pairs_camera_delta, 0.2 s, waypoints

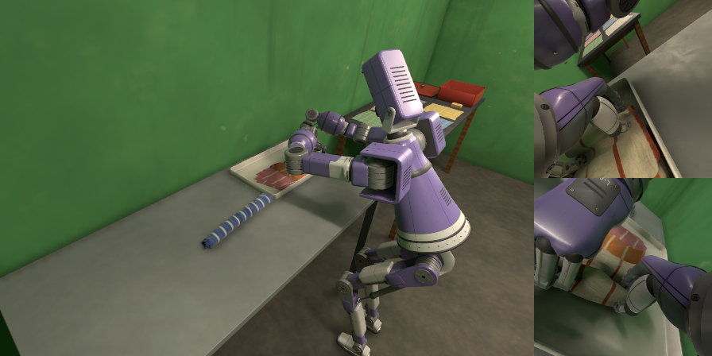R 170 -123 1706, -5 84 55, -66 38 -65, 24, tips 15 27 125, 21 66 125, 4 66 125, -13 67 122. L 266 -78 1651, -5 83 55, -66 39 -65, 11, tips 15 -34 123, 21 -60 124, 4 -61 124, -13 -59 122. Base. Camera 1702, 5 -83 -56

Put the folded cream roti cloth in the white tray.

R: position x=+3 y=+1 z=+4 rotation rx=+0.0 ry=+0.1 rz=-0.2 grip=+9 thumb thumb_x=+0 thumb_y=-4 thumb_z=+0 index index_x=+0 index_y=+6 index_z=+1 middle middle_x=+0 middle_y=+4 middle_z=+0 ring ring_x=+0 ring_y=+3 ring_z=+0 | L: position x=+2 y=+1 z=+3 rotation rx=-0.2 ry=+0.0 rz=+0.0 grip=+17 thumb thumb_x=+0 thumb_y=+9 thumb_z=+1 index index_x=+0 index_y=-9 index_z=+1 middle middle_x=+0 middle_y=-8 middle_z=+1 ring ring_x=+0 ring_y=-8 ring_z=+0 | base forward=+0 left=+0 turn_left=+0.0
